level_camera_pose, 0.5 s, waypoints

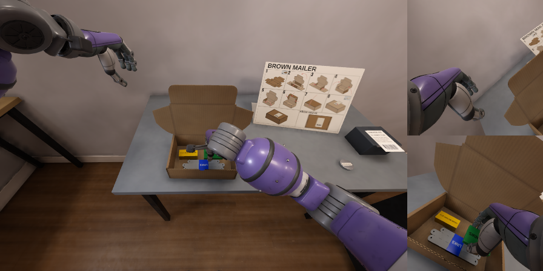R 20 451 312, -9 100 0, 0 0 100, 39, tips 14 20 124, 22 73 126, 5 74 125, -13 74 122. L -213 193 398, 6 95 30, -20 31 -93, 42, tips 15 -18 124, 21 -75 126, 4 -76 126, -13 -76 122. Base. Head 0 49. Camera 1371, 0 75 66, 100 0 0
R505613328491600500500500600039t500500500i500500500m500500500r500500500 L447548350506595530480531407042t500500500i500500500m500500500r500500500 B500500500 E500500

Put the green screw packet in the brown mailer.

R505629326491600500500500600024t503535489i499481495m500490497r500495499 Lt500501500
